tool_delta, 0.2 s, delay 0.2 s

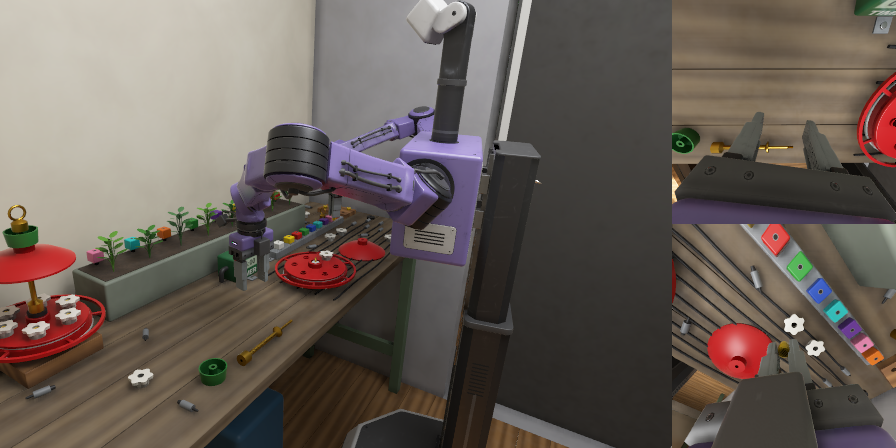R 19 471 1443, 0 100 1, -43 -1 90, 16. L -174 481 931, 0 100 1, 64 -1 77, 54. Base. Camera 1381, 2 33 94, 100 -5 0

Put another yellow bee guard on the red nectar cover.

R572408498501500494484 L488387507501500484500 B500500500
